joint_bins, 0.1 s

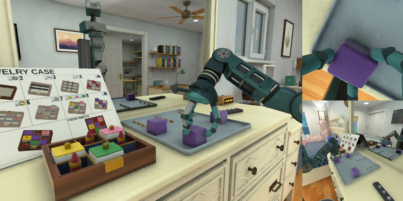R joints -14 -5 131 45 -103 120, 333 153 57, 11 12 -99, 3 -99 -11, 63, tips 0 -40 152, 35 20 152, -35 20 152. Torso joints 811. Base. Camera -12 586 238, 79 -59 -15, -60 -80 -2

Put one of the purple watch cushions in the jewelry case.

128 128 128 128 128 128 79 128 130 128 126 126 127 130 126 127 128 128 128 128
